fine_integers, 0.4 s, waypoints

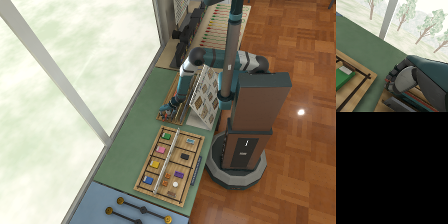R -8 568 848, -25 6 -97, 26 97 -1, 9, tips 15 32 124, 21 54 126, 4 58 125. Base. Camera -874 298 2203, 55 15 -82, 9 -99 -12
-751,56830,84829,-3819,-28555,-352,934,1508,3167,12435,2090,5413,12581,412,5789,12543,0,0,0

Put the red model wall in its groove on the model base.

-762,56803,84813,-3821,-28550,-337,0,1607,4287,12127,2094,4875,12303,412,5343,12331,17,0,-4
